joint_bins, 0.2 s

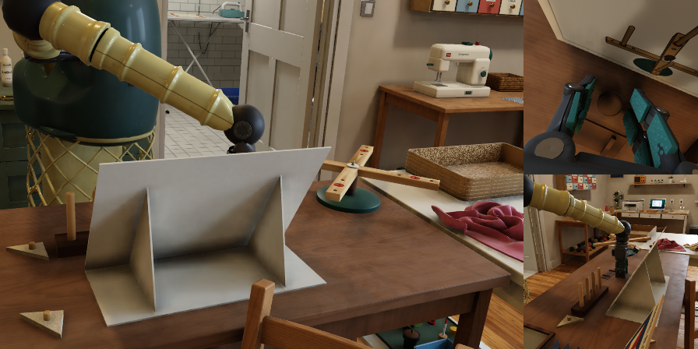R joints 108 31 52 83 111 65 56, 864 -192 26, 0 -1 -100, -24 -97 1, 50. Torso joints 576. Camera 1692 -1020 567, -64 69 -33, 71 70 8

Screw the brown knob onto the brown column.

128 128 128 128 128 128 128 22 128
